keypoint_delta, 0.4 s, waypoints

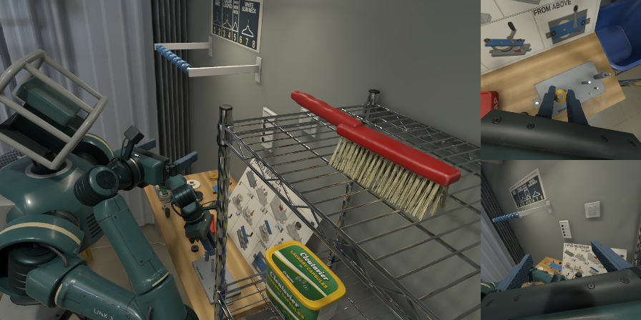R -140 350 688, 47 7 88, 88 0 -47, 110. L -49 755 809, 43 90 -7, -17 1 -99, 22. Base. Camera 850, 2 47 88, 100 -5 0

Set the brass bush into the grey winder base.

R500500501499500499499500500 L505513490504500520497500477 B500500500
